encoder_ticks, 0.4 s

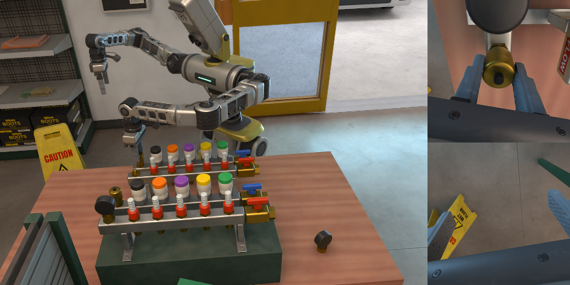R joints 17 103 0 109 -72 102 -121, 321 -440 1098, 0 0 -100, 65 76 0, 110. L joints 91 6 -90 74 -89 90 -170, 473 -30 970, 0 -1 -100, 85 52 0, 33. Torso joints 416. Base. Camera 1109 989 1759, -61 -58 -54, -67 74 -5
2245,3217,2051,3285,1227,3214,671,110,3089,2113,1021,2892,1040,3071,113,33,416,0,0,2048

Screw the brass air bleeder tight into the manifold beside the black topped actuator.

2247,3217,2049,3286,1226,3214,672,110,3093,2111,1023,2887,1043,3077,134,48,416,0,0,2048
